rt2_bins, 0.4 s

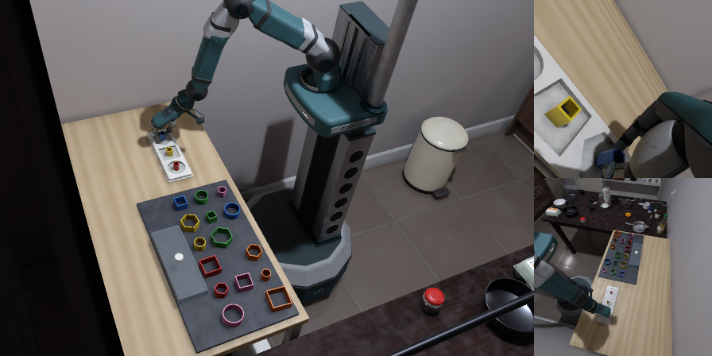R 558 -175 843, -1 -24 -97, 100 -3 0, 7, tips 16 29 125, 16 60 126, 7 43 69. Base. Camera 1026 1269 2287, -37 -57 -73, -89 43 12

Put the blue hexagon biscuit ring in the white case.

0 128 128 122 128 128 128 255 128 128 128 128 128 128 128 128 128 128 128 128
